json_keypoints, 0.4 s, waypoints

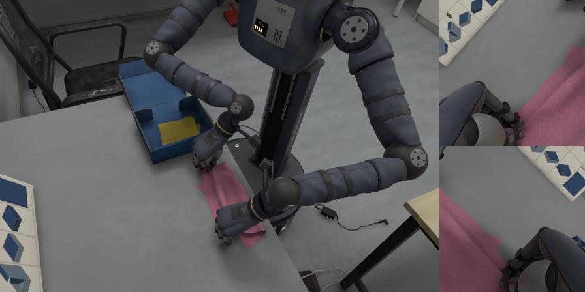R 432 73 818, 0 0 -100, 97 -26 0, 0, tips 14 38 125, 19 51 126, 4 51 126, -12 47 121, -28 49 109. L 531 252 818, 0 -1 -100, -75 66 0, 0, tips 16 -41 125, 24 -51 126, 4 -49 125, -12 -47 122, -28 -49 109. Base. Camera 861 470 1633, -49 -41 -77, -69 72 6
{"right": {"points": [432.3, 73.7, 938.3, 422.6, 75.9, 818.3, 441.9, 70.6, 818.3], "thumb": [14.2, 37.5, 125.3], "index": [19.3, 51.5, 125.9], "middle": [3.7, 50.9, 126.3], "ring": [-12.2, 47.0, 121.4], "little": [-28.0, 49.3, 108.7]}, "left": {"points": [531.8, 252.9, 937.6, 523.8, 258.6, 817.6, 538.9, 245.4, 817.7], "thumb": [15.6, -41.3, 125.0], "index": [23.6, -51.4, 126.1], "middle": [4.2, -49.3, 125.5], "ring": [-12.1, -47.0, 121.5], "little": [-27.9, -49.4, 109.1]}, "base": [0.0, 0.0, 0.000]}

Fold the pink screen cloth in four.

{"right": {"points": [431.6, 73.9, 966.5, 423.0, 75.6, 846.4, 442.4, 70.5, 846.6], "thumb": [18.0, 63.8, 114.6], "index": [19.7, 37.2, 120.2], "middle": [4.5, 42.9, 122.4], "ring": [-12.0, 47.2, 121.1]}, "left": {"points": [531.2, 254.2, 965.3, 524.3, 259.4, 845.2, 539.5, 246.3, 845.4], "thumb": [17.1, -65.6, 114.8], "index": [19.6, -36.2, 120.2], "middle": [4.7, -43.0, 122.2], "ring": [-12.0, -46.9, 121.5], "little": [-27.9, -49.3, 109.1]}, "base": [0.0, 0.0, 0.001]}
